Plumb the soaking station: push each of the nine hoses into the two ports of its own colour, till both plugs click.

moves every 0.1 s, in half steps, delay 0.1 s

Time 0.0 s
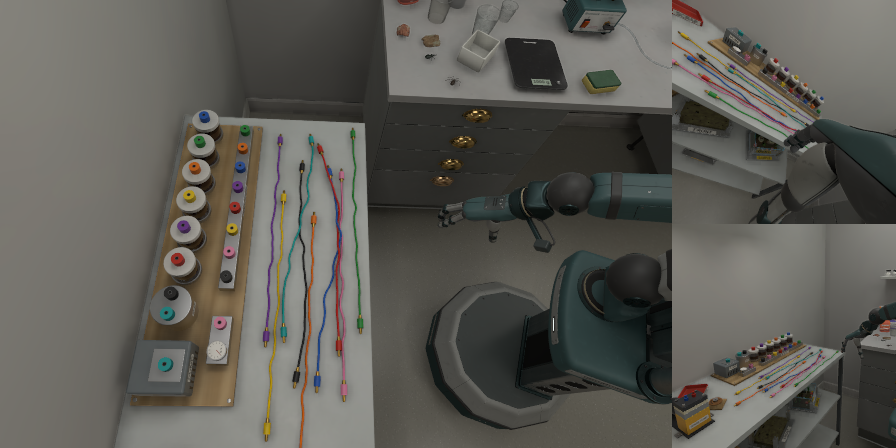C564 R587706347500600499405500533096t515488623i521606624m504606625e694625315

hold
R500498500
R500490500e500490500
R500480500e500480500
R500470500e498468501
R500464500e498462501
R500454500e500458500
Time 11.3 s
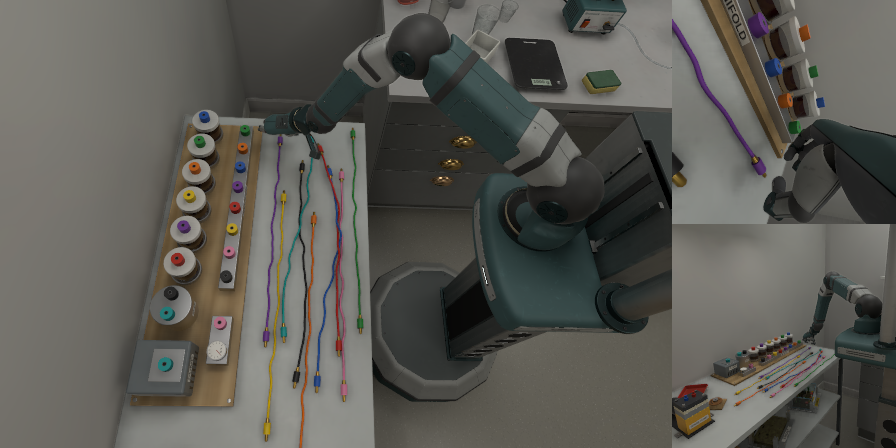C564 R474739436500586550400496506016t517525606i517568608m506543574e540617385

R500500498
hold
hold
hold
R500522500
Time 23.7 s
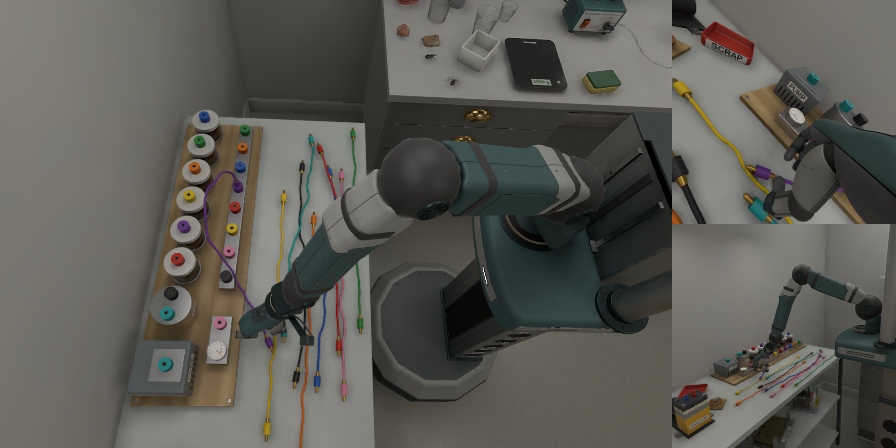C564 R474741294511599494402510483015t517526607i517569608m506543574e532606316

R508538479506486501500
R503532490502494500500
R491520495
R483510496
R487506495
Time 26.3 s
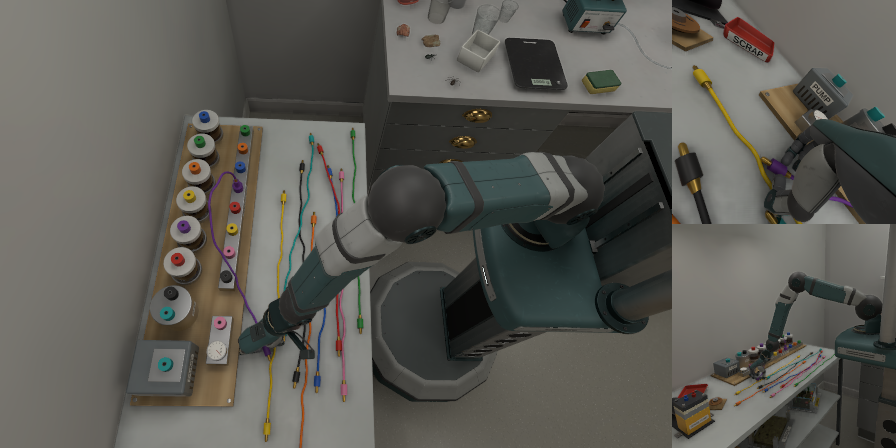C564 R473750288511599498404510474008t517527606i518557608m506543574e530615312

Ri501495500
Rt500501500i500499500
Rt501508498i501495497m500500499
Rt501514495i502490493m500500497
Rt502518492i503485490
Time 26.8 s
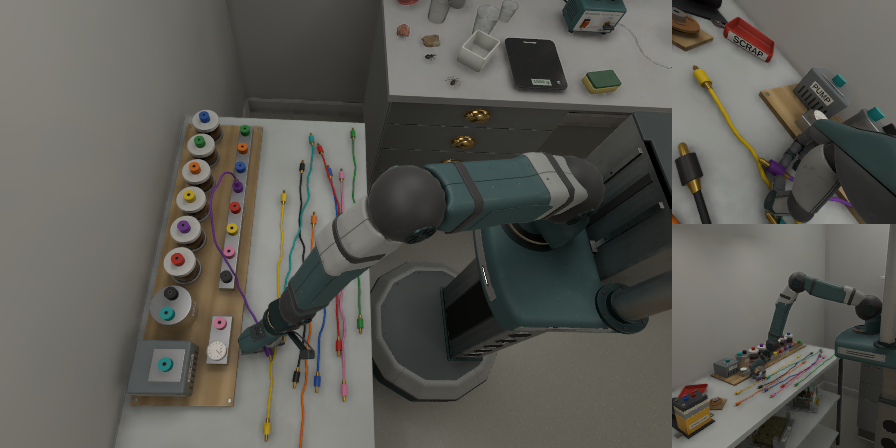C564 R473750288511599498404510474005t517528607i519553608m506543574e530615312

R500500500m500500497
Rm500500497
Rm500500497
Ri504483488m500500497
hold
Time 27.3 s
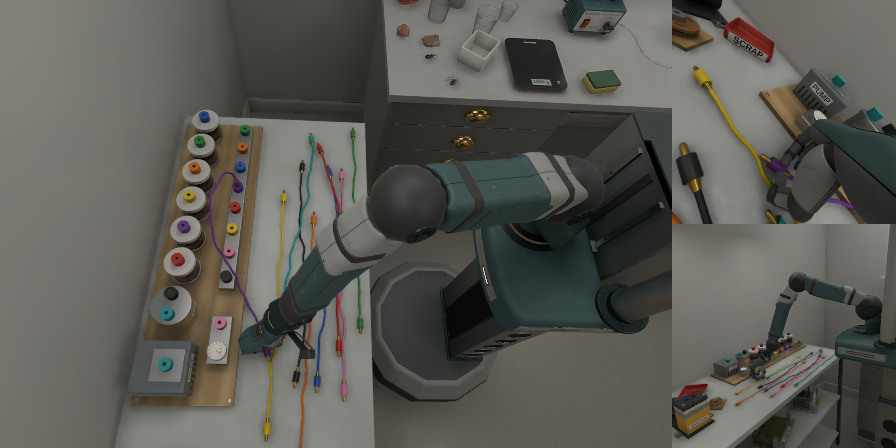C564 R473750288511599498404510474002t518532607i519555609m506543569e530615312

Rm500500497
R498490504
R495472509
R490446517500500504500m500501498
R487424526503496510500
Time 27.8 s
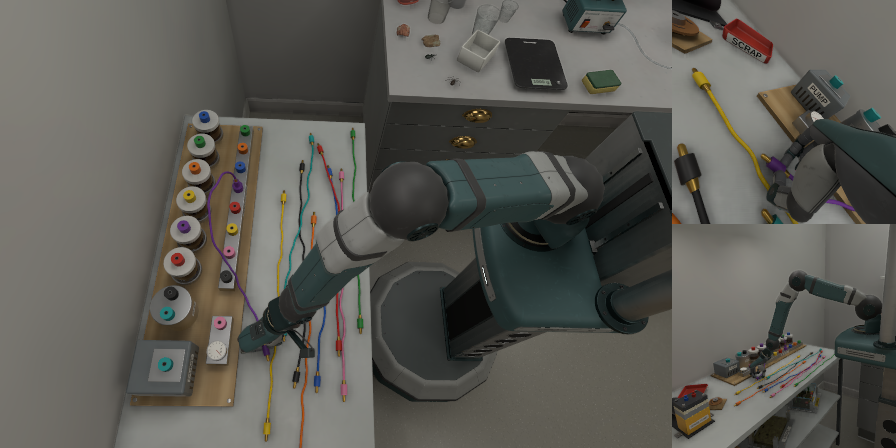C564 R473747289511599499404510475002t518533607i519555609m506543565e530613312

R480406537508488519500
R473392546514478529500
R468388556520474536500
R465390563525474539500
R462396571529476541500
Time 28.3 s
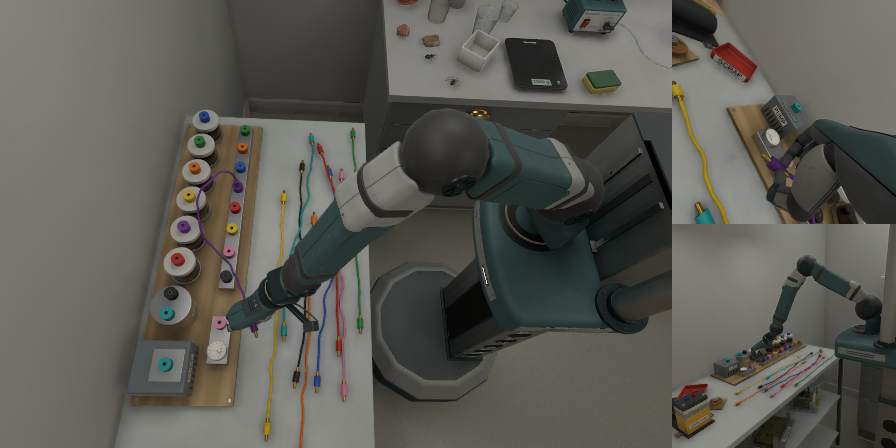C564 R466723299490599508408494462002t519533607i519555609m506544563e539595320

R458400573531478543500
R457404578535482542500
R455406582537484540500
R452410586541488539500
R450414587543492539500
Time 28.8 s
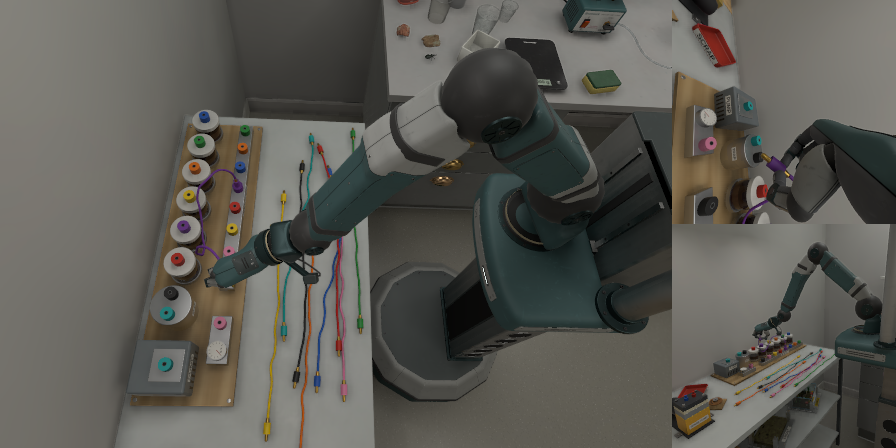C564 R454696318452583530423476441002t519533607i519555609m506544563e547583329

R448420589545494539500
R444426591547498537500
R439446594548500534500
R431474593550502534500
R431520577550502534500
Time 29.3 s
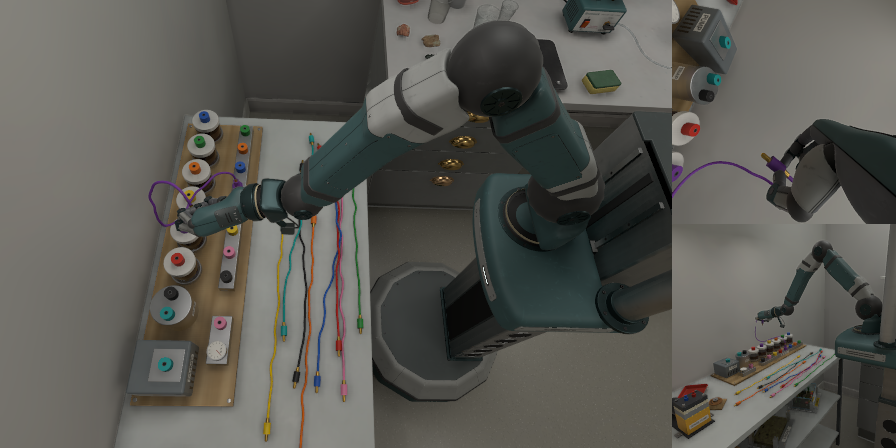C564 R439674342428545553434479428002t519533607i519555609m506544563e547582337

R441572547548502532500
R454610522542500527500
R464626506532500518500
R474622499520500512500
R484604498
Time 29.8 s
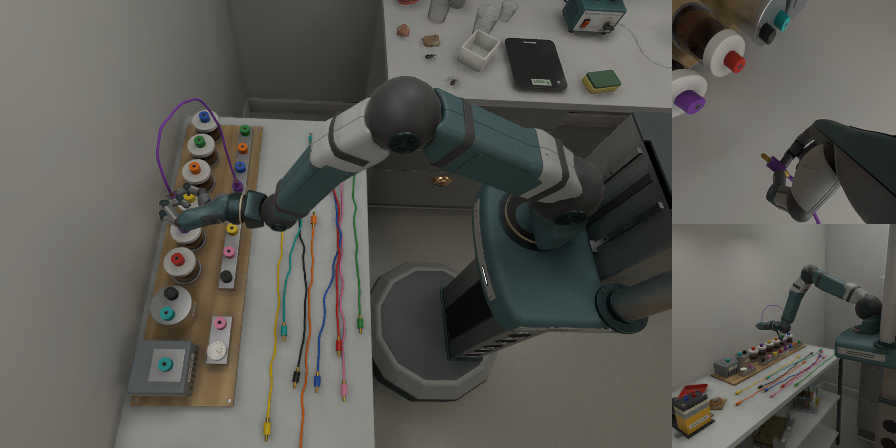C564 R425690354423503564436492423002t519533607i519555609m506544563e528610341

R489582495
R496560497
R500540496
hold
R500504498
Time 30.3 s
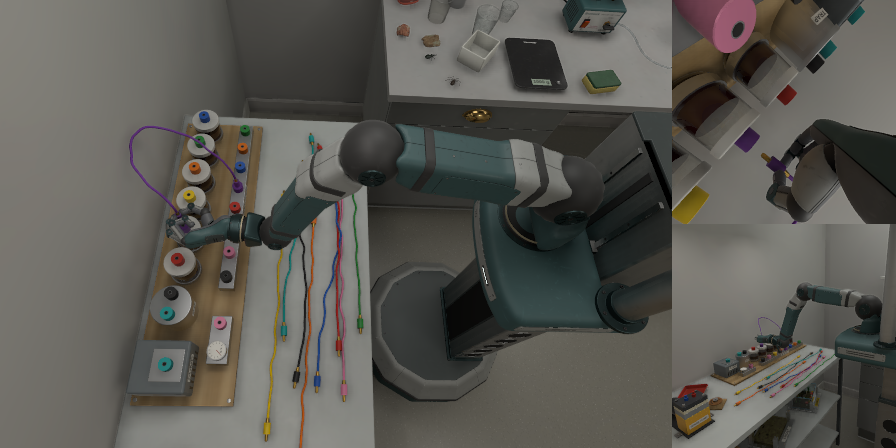C564 R422710354423499564437493423002t519533607i519555609m506544563e522629341

hold
hold
hold
hold
R498506498499500494500
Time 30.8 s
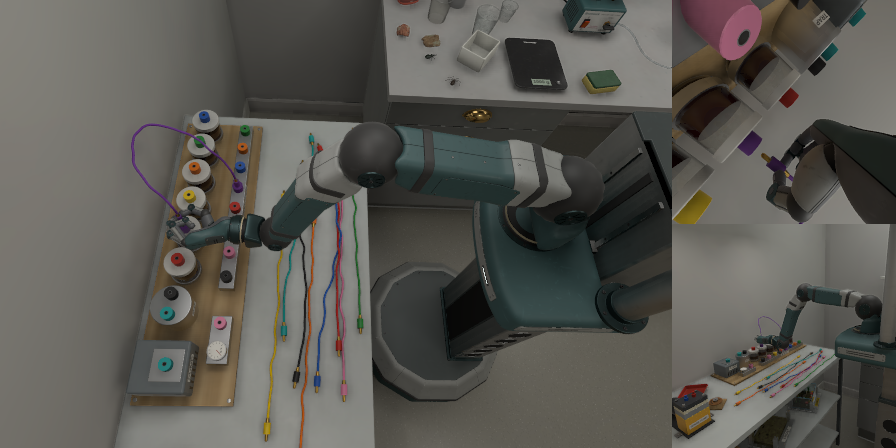C564 R422710354423499564437493423002t519533607i519555609m506544563e522630341

R498512496499500488500
R498516498499500490500t499513492m500501499
R500516500
R500518500
R500516500
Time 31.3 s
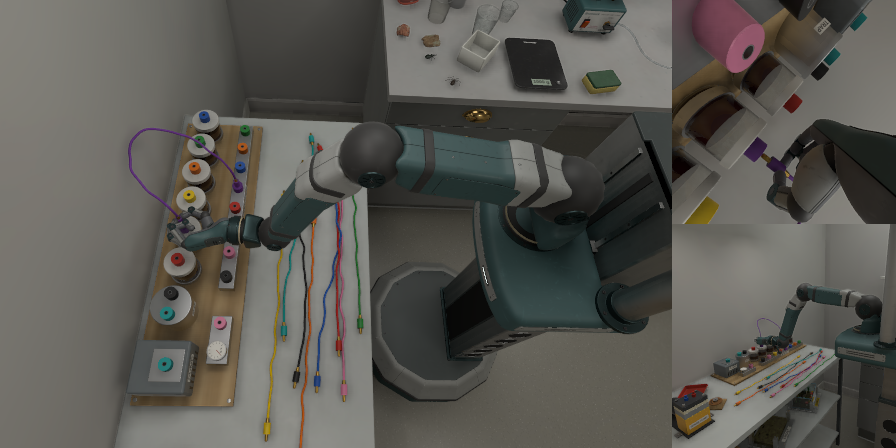C564 R421713353423504563436496423002t518533607i519555609m506545563e522630341

hold
hold
hold
hold
R502510502
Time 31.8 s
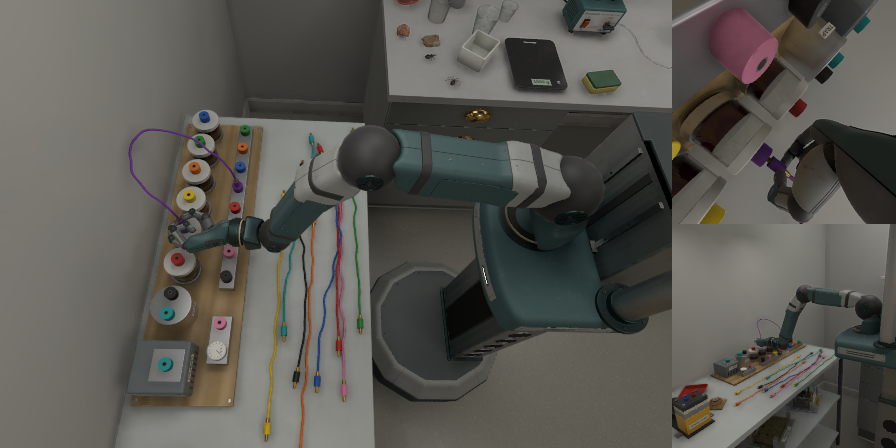C564 R421715353423504563436496423002t518533607i518555609m506545563e521632341

R504518502
R504522503
R502526504
R504528503
R504530503
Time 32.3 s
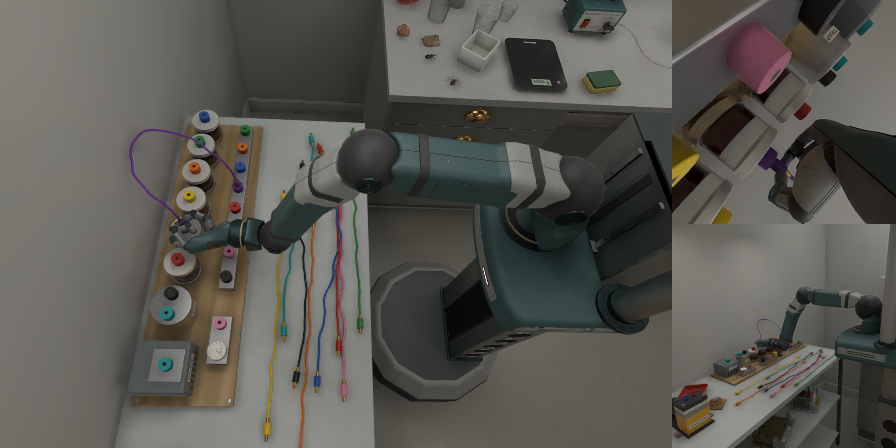C564 R421717354423504564436496423002t516534606i518556609m506545563e521634341

R504528503
hold
hold
R502508500t503506496i502490494
R500498500t500499500i500499500
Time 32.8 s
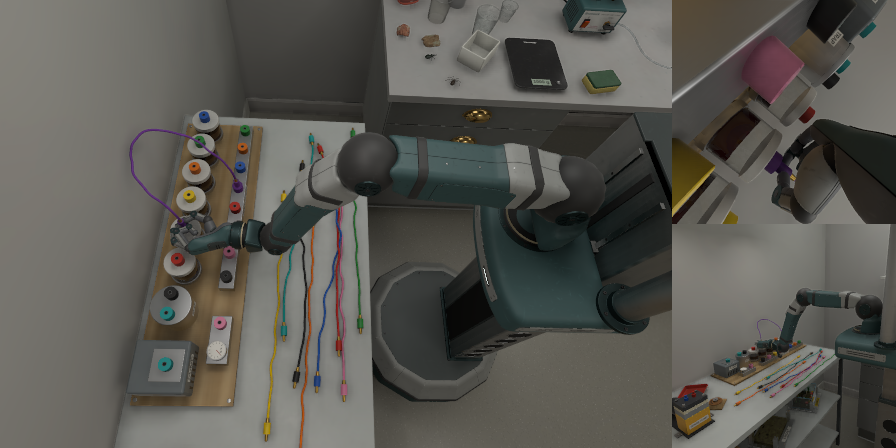C564 R421719354423504564436495423002t514534606i518557610m506545563e521636341

R500496500t500497501i500502500
R502496498t500495501i500503500
R515496494t500489500i499512498m500499503
R531494488500498500500t501491500i498513497m500499506
R552492484t502497499i499509497
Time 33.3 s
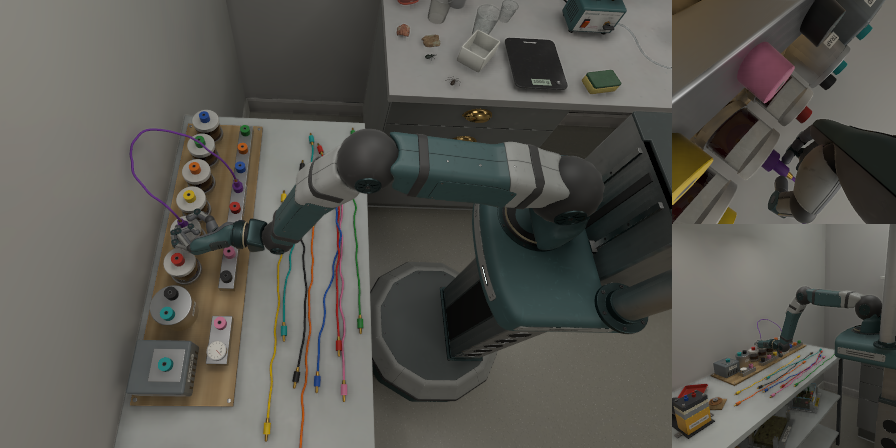C564 R424718353423504563436496423014t514526607i517565609m506545564e521634341

R573490483500498500500t503501500i500501499m500500506
R599492486m500500506
R622492489500498502500
R634490492
R636488494498500500500i500499500m500500501
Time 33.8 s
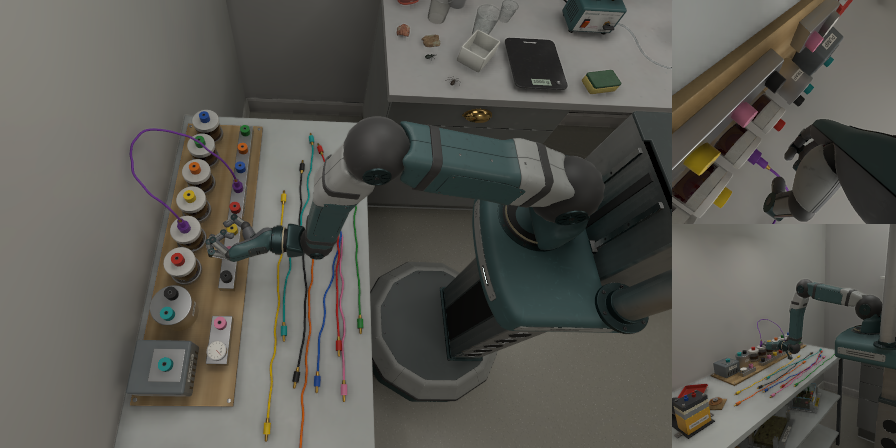C564 R448716349421505562438496421017t517525607i517569607m506544573e523625339

R632486492488500497500
R623484487475500493500
R598488478458498489500
R575494469448500486500
R556498461442500483500
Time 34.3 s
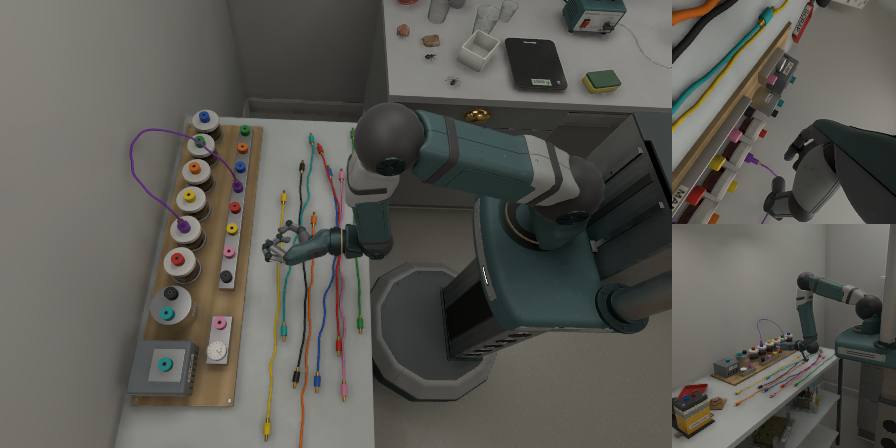C564 R478714344422524557439483423016t517525607i517568607m506544574e525615337

R547502454441500481500
R544506450441500481500
R544510448441502481500
R544514448441504479500
R546518450443506477500
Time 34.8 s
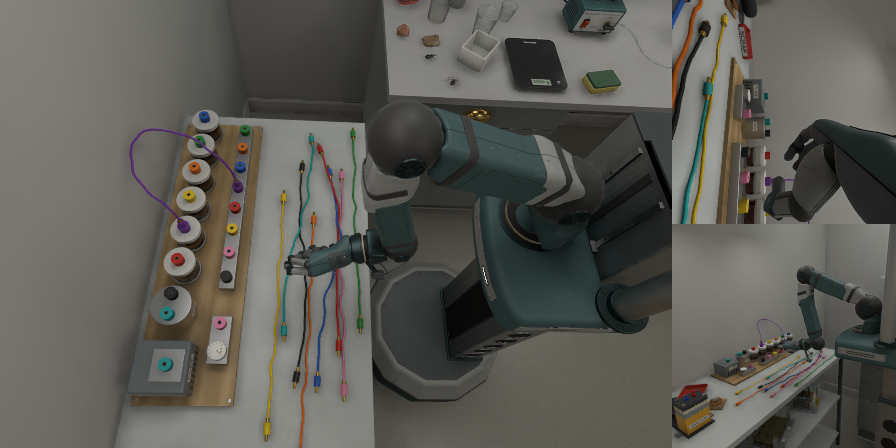C564 R491717331429562535433457440016t517525607i517568607m506544574e529607332

R547520452445508476500
R547524452445508474500
R546526450444510472500
R548530450446512472500
R545532452446514470500
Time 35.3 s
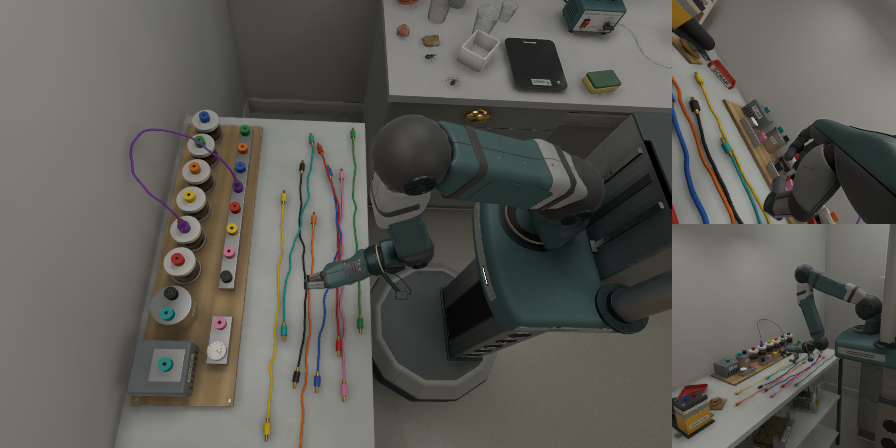C564 R504723317448585502418451470016t517525607i517568607m506544574e530606325

R542534451448516470500
R536536451450516470500
R533538454450520468500
R523538457452522468500
R517538460458522469500
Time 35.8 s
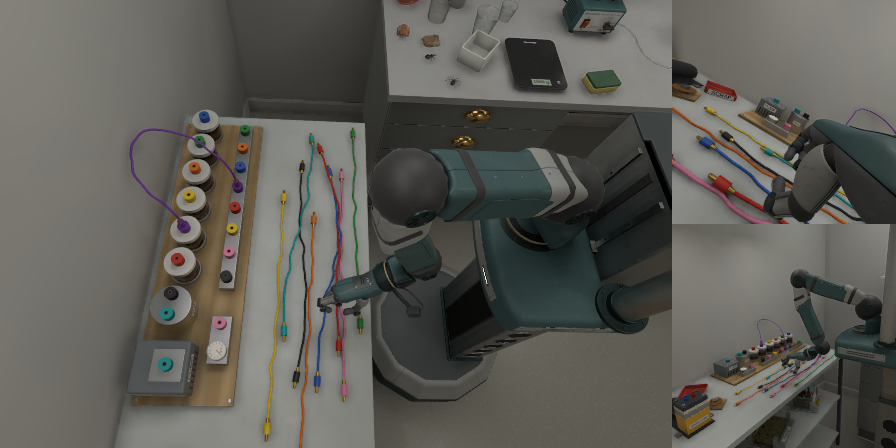C564 R515733304470590467405470504016t517525607i517568607m506544574e530612316

R510536465471514477500
R507532471484504488500
R504518481
R501506494
hold
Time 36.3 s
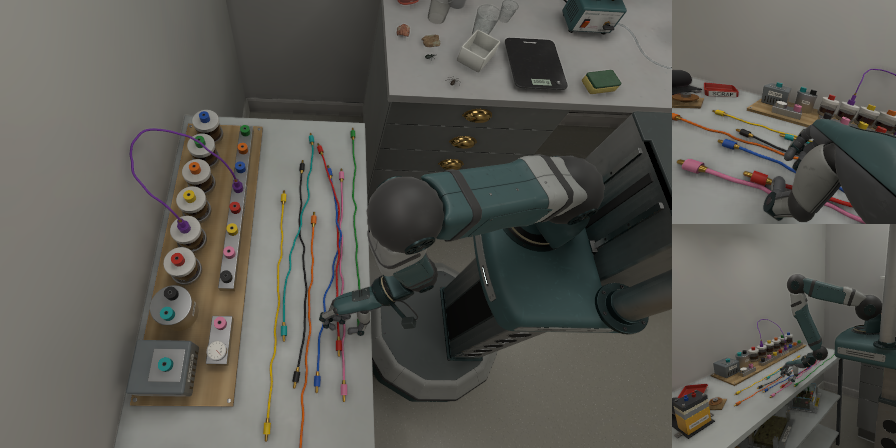C564 R517740296479586453402485516016t517525607i517568607m506544574e530618309

hold
hold
hold
R500508480502494500500
R499516462502488500500
R499528462502488500500
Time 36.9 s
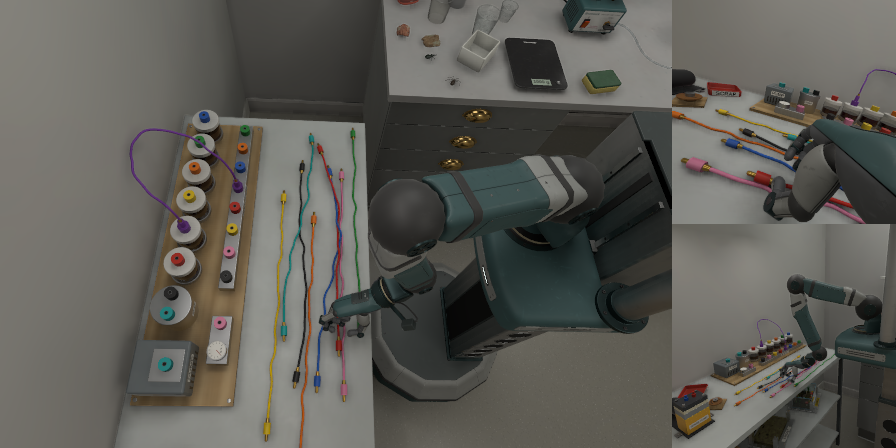C564 R517741293480586453402485513016t517525607i517568607m506544574e530618308

R499534474502492500500
R500532486
R503526494500498500500
R512514497500498500500
R522504497500496500500
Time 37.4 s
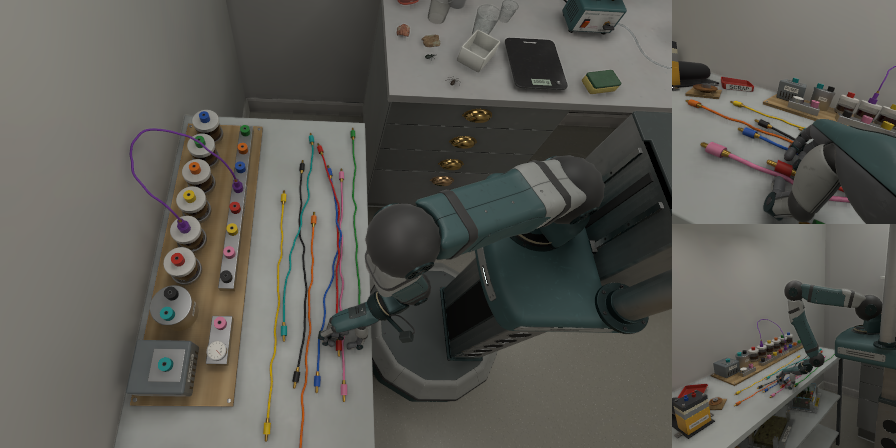C564 R517749288483587453401484507015t517526606i517568607m506544574e530625303

R530500498500496500500
R532502498500496500500
R520504500
R508504499500498500500t500499500
R502504500
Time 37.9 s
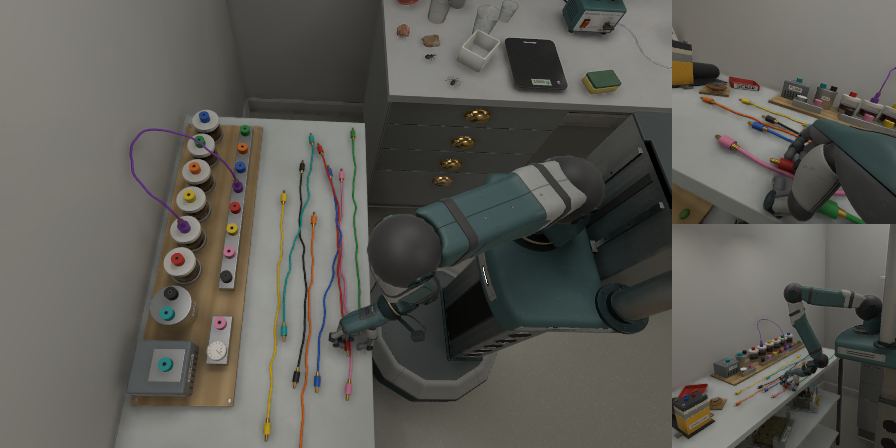C564 R523749288484587452401485504014t518527606i517568607m506544574e531627301

R500504500t499497501
hold
hold
R501504506500502500500t500502501
R501504510t500503501
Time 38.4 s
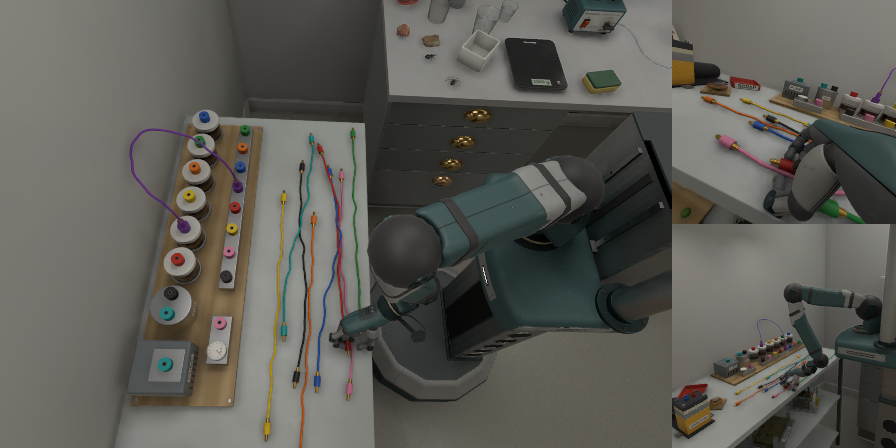C564 R523749288485587453401485504014t518527606i517568607m506544574e531627300

hold
R498502504t498502500
Rt498502500
Rt498498500
Rt499501499i501496499m500500499
Rt499507496i502490496m500500497
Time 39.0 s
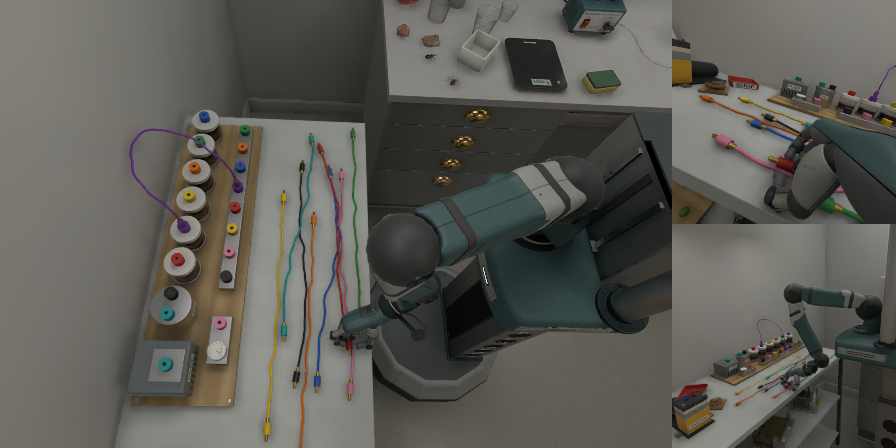C564 R524749289485587453401485505011t519530606i517568607m506544574e530627301

Rt500514494i503485494
Rt500514494i502487494m500500497
Rt500512496i501490496m500500497
Rm500500497
Rt501512494i502488495m500500497
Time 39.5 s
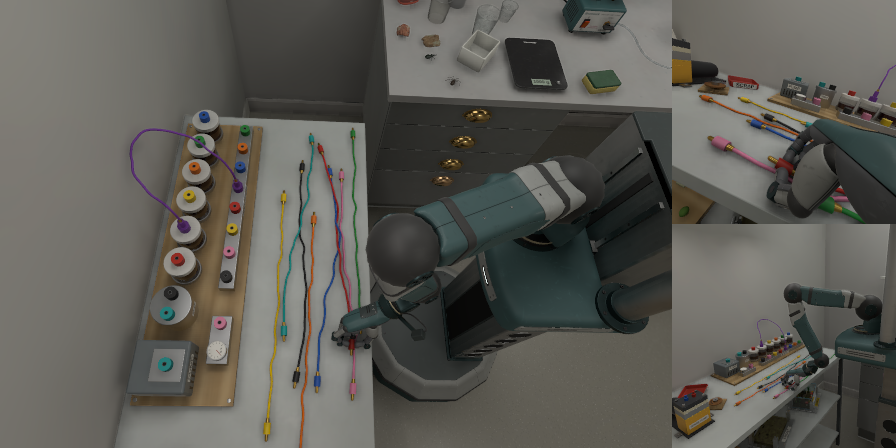C564 R524749289485587453401485505002t519536604i518561605m506544570e530627301

Rt501512494m500500497
Rt501513494i503486494m500500497
R496498502
R491480507500502502500t500513493i502486493m500500497
R486458516500504502500t501514492i500485491m500501498
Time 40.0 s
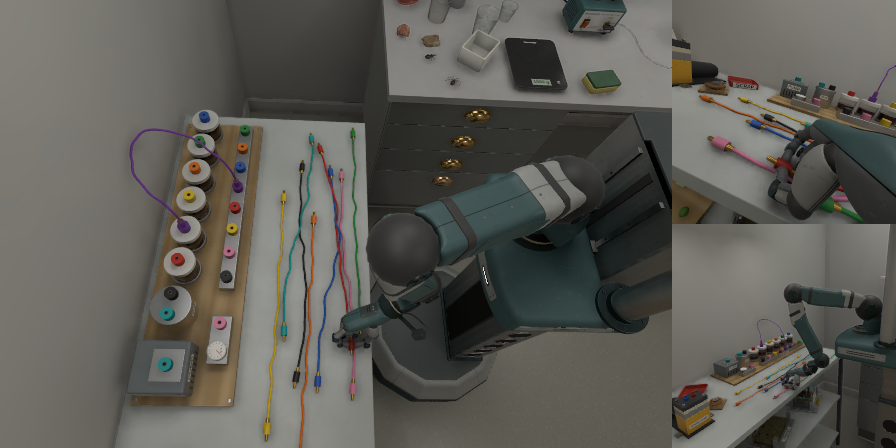C564 R524749289484587453401485505001t519537605i521561608m507544565e530627301

R479430527504506503500t501510495i500489494m500501498
R472412538511504507500t500506497i501493497m500501498
R457402547520500514500m500500499
R442400555528496519500
R429402559535494520500t500507496
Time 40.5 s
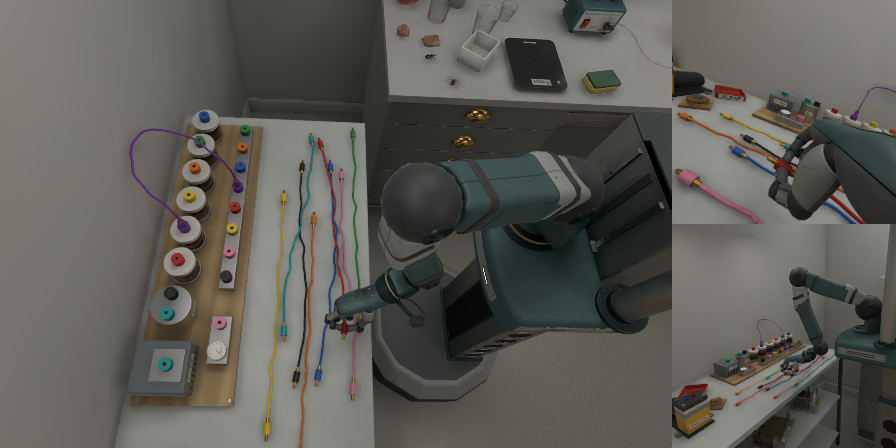C564 R517731297478589460403479506001t518536606i518560608m507545562e534607311

R425408563537494520500t501509495i502491495
R428410571540494517500t501510494i502490494
R435412580542494517500t501512493i502488493
R446412589544494517500t501513493i503487493
R455416594546494517500t501515492i503486492
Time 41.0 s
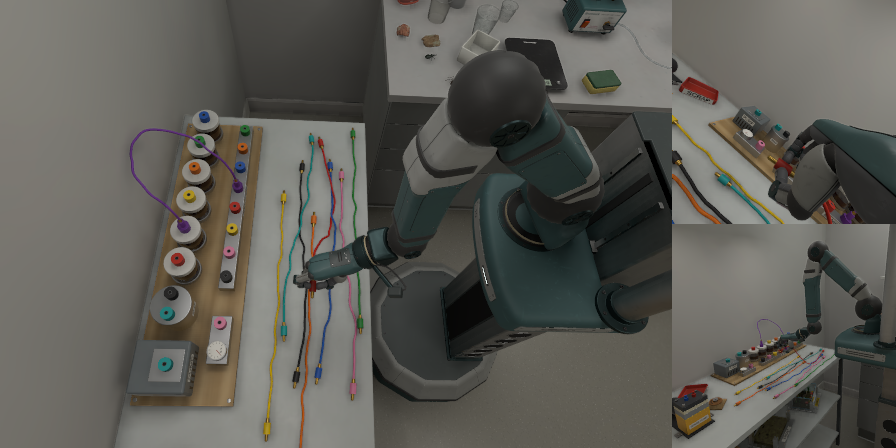C564 R498707315464593490407463490001t518536606i518560607m507545562e550581328

R463420595548494514500t501515491
R463424595550494512500
R453426596550496510500i498486491
R439430596549496508500
R427440597551494506500
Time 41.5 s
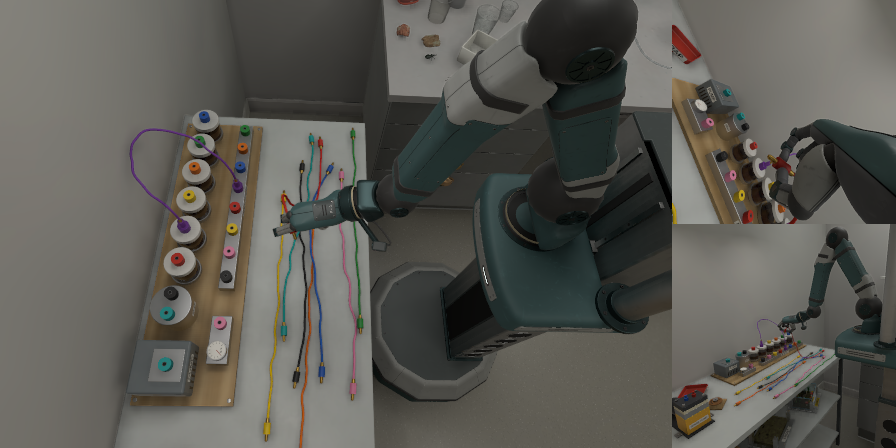C564 R487686340453584526413461469001t517537606i522560608m507545562e567569338

R421452600553494506500
R417476601553494504500
R415506595553494504500
R421550576553490502500
R432590554553486502500
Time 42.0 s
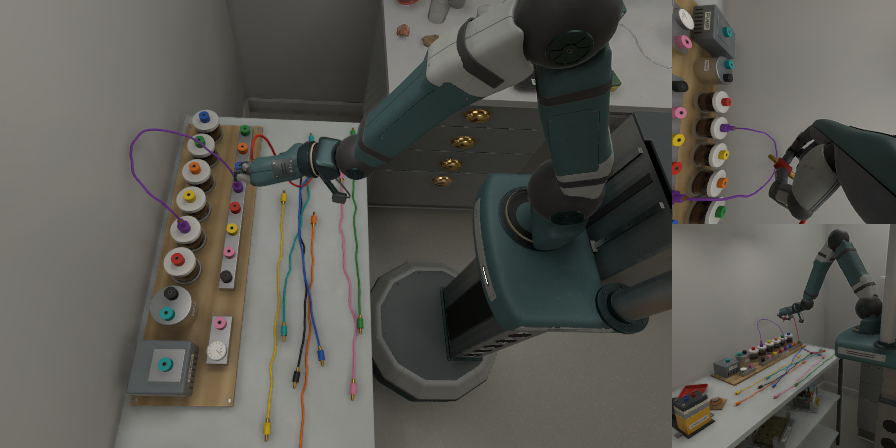C564 R466676366448563558417477450001t518536606i518560608m507545562e562572345

R447618531550484500500
R459632515546484500500
R466636506534488500500
R470632504522492501500
R478616501512496501500
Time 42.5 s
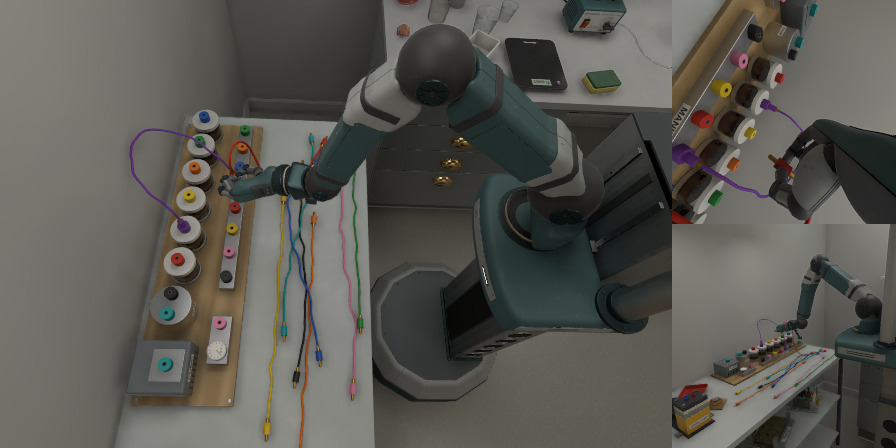C564 R452703375440535572423501436001t518537606i518560608m507545562e536598351

R486596498
R493572495
R498550496
R500526496t502513492i502488493
Rt501509495i501492496
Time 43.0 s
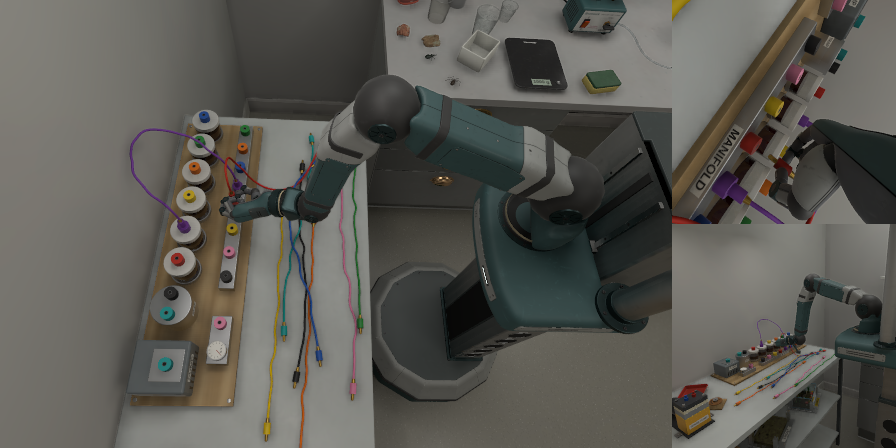C564 R448725376439531573425505434001t518537606i518560608m507545562e526619353

Rt501506497i501494497
hold
R500502500
hold
hold
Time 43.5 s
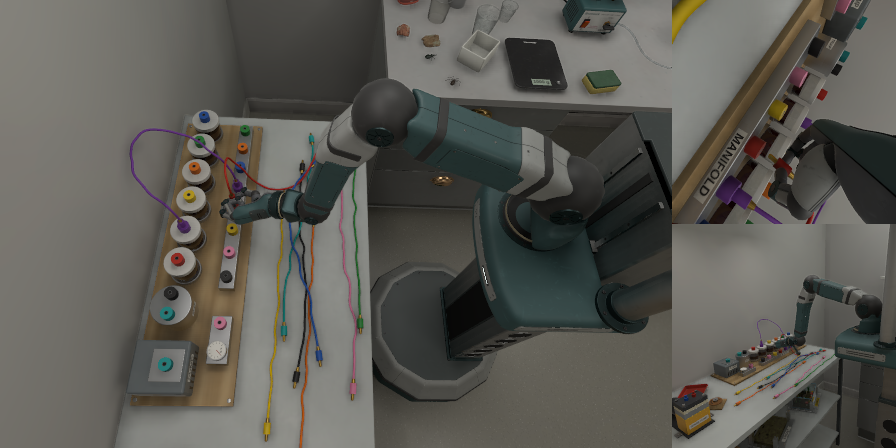C564 R448726376439531572425505434001t519536606i518560608m507545562e525620353

R496508502497500494500
R492516503497500488500
R494520503497500490500
R498518500
R502514498
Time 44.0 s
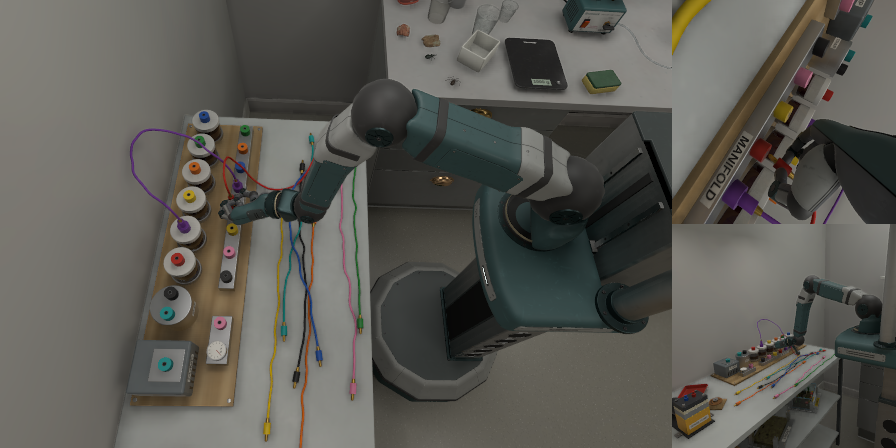C564 R447729376441536572425508434002t519536606i518560608m507545562e525620353

R505510493
R507510493t501508496i501493497
R507510493t501509495i501492496
Rt501511494i502490495
R504504498500500500500t502512493i503488493
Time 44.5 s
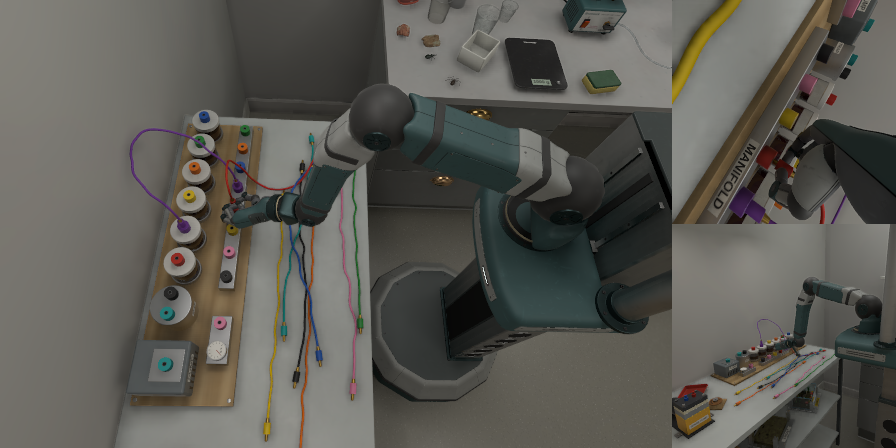C564 R448732375440536572425507434001t518536606i518560608m507545562e525622353

Rt503513492i503487492
Rt503515491i503485491
hold
hold
R502508502494502503500
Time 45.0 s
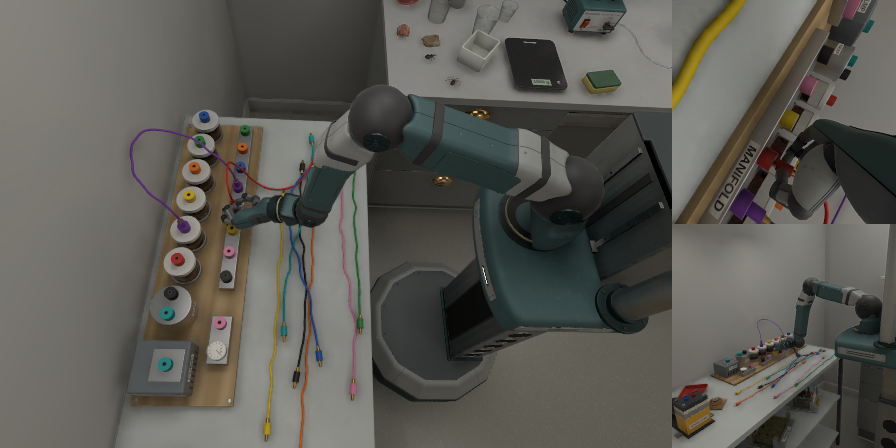C564 R448732375440536572425507434001t518537606i518560608m507545562e524623353

R504514503487506508500
R505522505487506508500
R504526503
R504526503
R506530503
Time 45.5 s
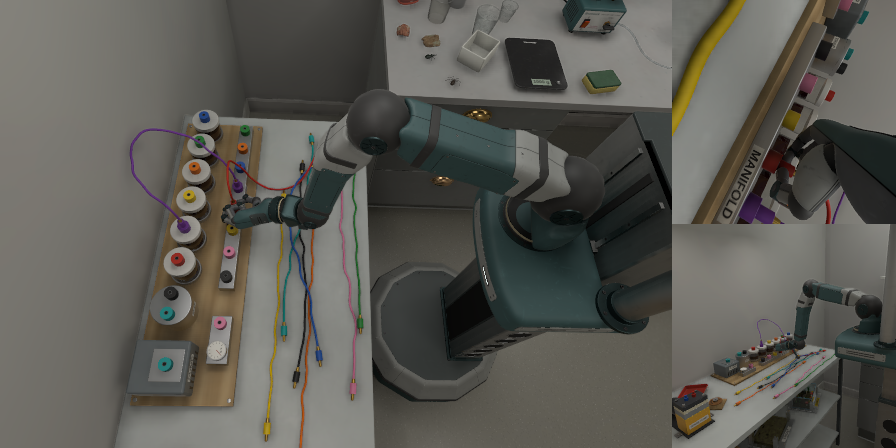C564 R448734375441538571423499436001t517537605i518561608m507545562e524626353

R506528503t503514492
hold
hold
R502514502t502508496i502490495
R500500500t500501499i500498499
R500498500t500498500i500501500
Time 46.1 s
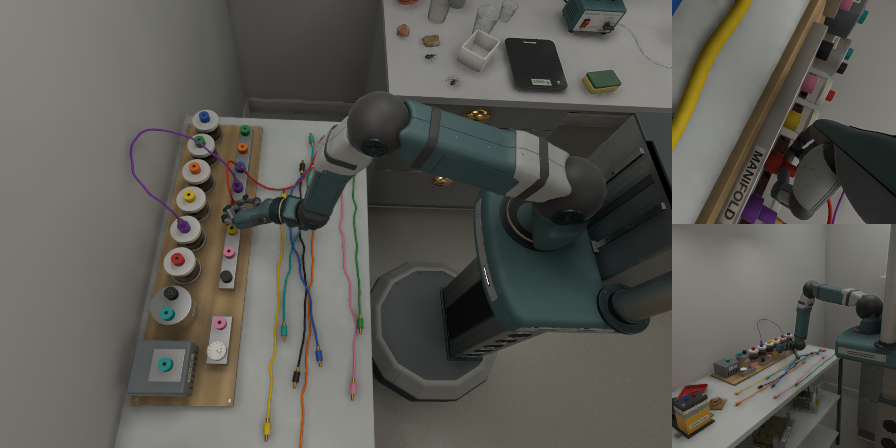C564 R448735375441538571423498437000t516538605i518561608m507545562e524627353

R504498500t500496502i500504500
R515496492t499491501i499508500m500499502
R528492484500498500500t500491500i499507499m500499506
R549486476t500492500i499504500m500500507
R571482473500498500500t501496500i500501500m500501507
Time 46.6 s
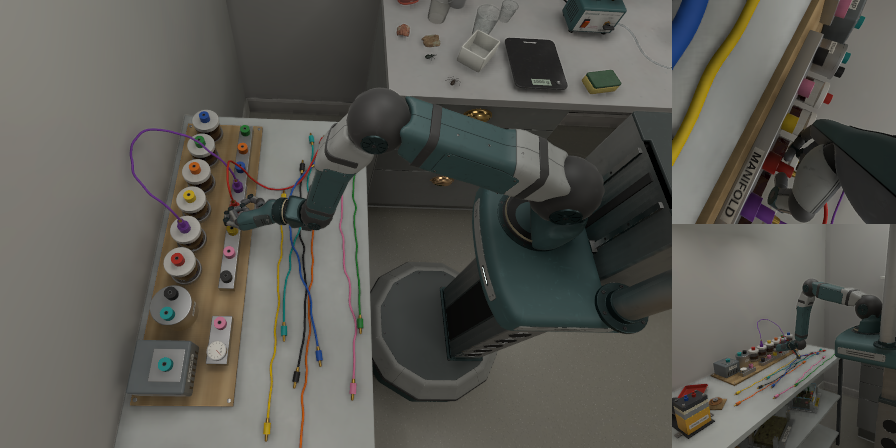C564 R451734374441539570423499436012t516530606i517569608m507544564e524624353

R597478470496498498500i500499500m500500506
R613472464490500497500m500499505
R602456447471504495500
R580442432453506494500
R557434419442508489500
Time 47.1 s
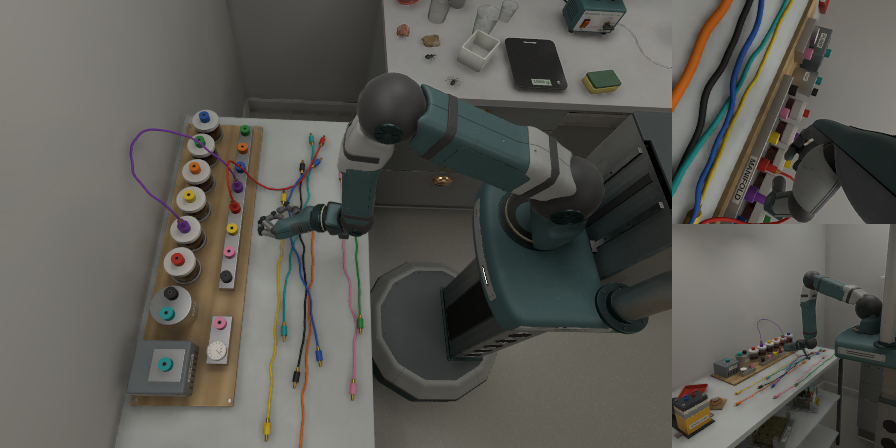C564 R475727364441547566424494436015t517526606i517569608m507543574e528612349

R542436410440510485500
R536450399439510481500
R537470389439510479500
R538496383441510477500
R538518379443512475500
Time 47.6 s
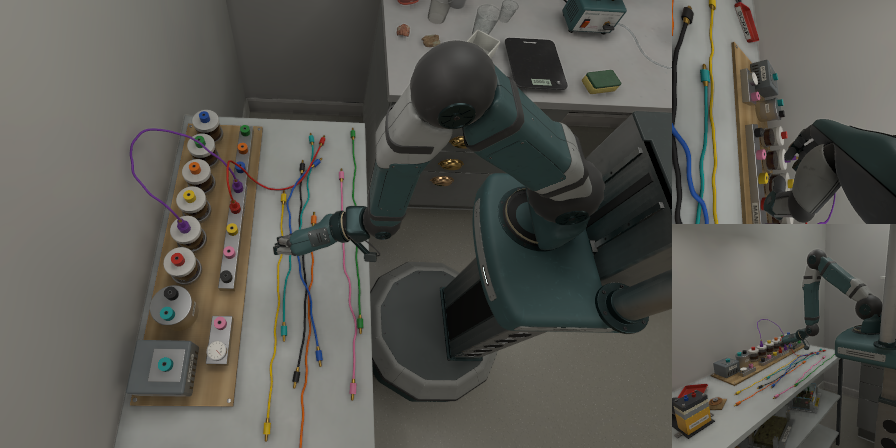C564 R488715339454581536416475451015t517526606i517569608m507543574e541589337

R538538381444514472500
R538552381446516468500
R536562383450520466500
R535568387454522465500
R531570404460524467500
